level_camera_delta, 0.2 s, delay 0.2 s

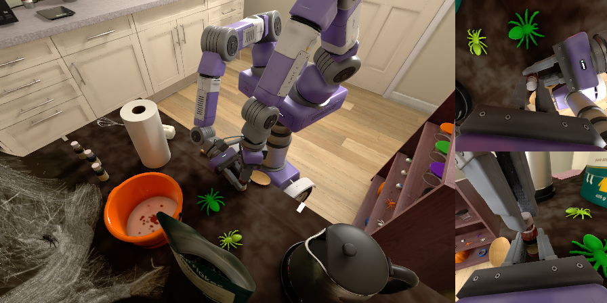R 58 605 388, 63 31 -72, -75 0 -66, 27. L 61 550 390, -10 99 -8, -9 7 99, 22. Camera 646, 1 75 66, 100 -1 0

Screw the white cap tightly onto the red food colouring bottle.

R500500500500500500490 L499506500509500489492
